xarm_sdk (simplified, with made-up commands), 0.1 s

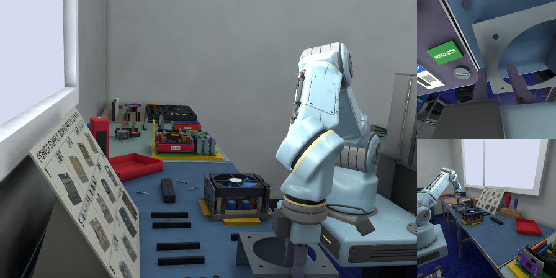R 435 512 81, 0 0 -100, -9 -100 0, 33. Base. Camera 693 1067 411, -18 -96 -21, -98 17 6
arm.set_servo_cartesian([435.3, 511.5, 80.6, 180.0, 0.0, -5.1])
arm.set_gripper_position(393)
base.move(0.0, 0.0, 0.0)

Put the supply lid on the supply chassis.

arm.set_servo_cartesian([435.3, 511.7, 80.7, 180.0, 0.0, -5.1])
arm.set_gripper_position(3)
base.move(0.0, 0.2, 0.0)
